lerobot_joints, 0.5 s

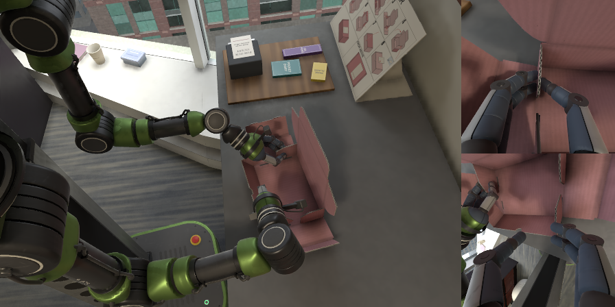R joints 5 -4 115 68 -102 101, 440 -95 924, 9 43 -90, 6 -91 -42, 39, tips 0 -28 146, 12 28 147, -12 28 147. L joints -7 -14 104 49 -50 58, 539 113 835, 77 -1 -64, -2 -100 -1, 0, tips 0 8 144, 12 -6 146, -12 -6 146. Torso joints 642. Base. Camera 357 -465 1789, 2 55 -84, 97 -22 -11
{"right_j1.pos": 5.5, "right_j2.pos": -3.8, "right_j3.pos": 114.8, "right_j4.pos": 67.7, "right_j5.pos": -101.6, "right_j6.pos": 101.1, "right_grip.pos": 31, "right_thumb_x.pos": 0.0, "right_thumb_y.pos": -28.5, "right_thumb_z.pos": 145.5, "right_index_x.pos": 11.5, "right_index_y.pos": 27.8, "right_index_z.pos": 146.8, "right_middle_x.pos": -11.5, "right_middle_y.pos": 27.6, "right_middle_z.pos": 146.5, "left_j1.pos": -6.9, "left_j2.pos": -13.7, "left_j3.pos": 104.5, "left_j4.pos": 48.9, "left_j5.pos": -49.7, "left_j6.pos": 57.9, "left_grip.pos": 0, "left_thumb_x.pos": 0.0, "left_thumb_y.pos": 7.5, "left_thumb_z.pos": 143.7, "left_index_x.pos": 11.5, "left_index_y.pos": -6.3, "left_index_z.pos": 145.9, "left_middle_x.pos": -11.5, "left_middle_y.pos": -6.3, "left_middle_z.pos": 146.5, "t1.pos": 642.4, "forward.pos": 0.0, "left.pos": 0.0, "turn_left.pos": 0.0}

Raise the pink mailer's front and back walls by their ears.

{"right_j1.pos": 12.9, "right_j2.pos": -6.0, "right_j3.pos": 105.4, "right_j4.pos": 90.2, "right_j5.pos": -102.9, "right_j6.pos": 91.1, "right_grip.pos": 31, "right_thumb_x.pos": 0.0, "right_thumb_y.pos": -28.7, "right_thumb_z.pos": 145.6, "right_index_x.pos": 11.5, "right_index_y.pos": 28.0, "right_index_z.pos": 146.8, "right_middle_x.pos": -11.5, "right_middle_y.pos": 27.6, "right_middle_z.pos": 146.6, "left_j1.pos": -6.8, "left_j2.pos": -13.0, "left_j3.pos": 103.0, "left_j4.pos": 48.9, "left_j5.pos": -50.1, "left_j6.pos": 58.0, "left_grip.pos": 0, "left_thumb_x.pos": 0.0, "left_thumb_y.pos": -12.9, "left_thumb_z.pos": 132.5, "left_index_x.pos": 11.5, "left_index_y.pos": 12.6, "left_index_z.pos": 137.5, "left_middle_x.pos": -11.5, "left_middle_y.pos": 10.9, "left_middle_z.pos": 137.5, "t1.pos": 641.9, "forward.pos": 0.0, "left.pos": 0.0, "turn_left.pos": 0.0}
